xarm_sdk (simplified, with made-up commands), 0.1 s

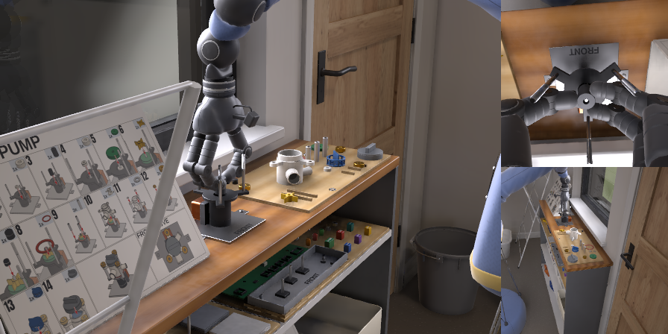R 640 205 946, 0 -1 -100, 8 100 -1, 12, tips 0 -19 158, 15 16 160, -15 14 160. Camera -175 1274 1427, 54 -78 -32, -82 -57 0
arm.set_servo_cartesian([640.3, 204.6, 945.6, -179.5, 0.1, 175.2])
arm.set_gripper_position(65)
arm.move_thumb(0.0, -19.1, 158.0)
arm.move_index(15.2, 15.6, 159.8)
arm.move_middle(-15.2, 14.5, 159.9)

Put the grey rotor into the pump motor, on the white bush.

arm.set_servo_cartesian([640.8, 204.5, 937.7, -179.6, 0.2, 175.2])
arm.set_gripper_position(0)
arm.move_thumb(0.0, -16.7, 156.9)
arm.move_index(15.2, 13.4, 158.7)
arm.move_middle(-15.2, 11.8, 158.8)
